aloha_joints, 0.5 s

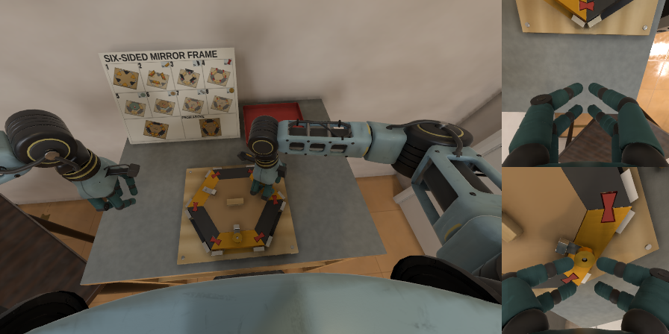R joints 69 30 -91 106 73 -92 111, 383 -87 43, -9 -12 -99, 83 -56 0, 25, tips 18 -21 109, 19 20 108, -19 19 108, -19 -20 108. L joints 117 84 -124 135 -93 83 -128, 341 290 140, 0 0 -100, -100 -1 0, 7, tips 19 12 131, 19 -11 131, -19 -12 131, -19 11 131. Torso joints 752. Base. Head -5 58. Camera 122 -5 587, 53 -5 -85, -9 -100 0
[2.045, 1.460, -2.165, 2.360, -1.625, 1.444, -2.240, 0.06, 0.019, 0.012, 0.131, 0.019, -0.011, 0.131, -0.019, -0.012, 0.131, -0.019, 0.011, 0.131, 1.209, 0.523, -1.582, 1.846, 1.269, -1.612, 1.936, 0.22, 0.018, -0.021, 0.109, 0.019, 0.020, 0.108, -0.019, 0.019, 0.108, -0.019, -0.020, 0.108, 0.752, 0.000, 0.000, 0.000, -0.088, 1.012]

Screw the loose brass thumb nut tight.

[2.046, 1.460, -2.164, 2.360, -1.623, 1.446, -2.240, 0.07, 0.019, 0.012, 0.131, 0.019, -0.012, 0.131, -0.019, -0.012, 0.131, -0.019, 0.012, 0.131, 1.345, 0.528, -1.739, 1.907, 1.173, -1.480, 0.763, 0.23, 0.018, -0.021, 0.109, 0.019, 0.021, 0.109, -0.019, 0.021, 0.109, -0.019, -0.020, 0.108, 0.751, 0.000, 0.000, 0.000, -0.088, 1.012]
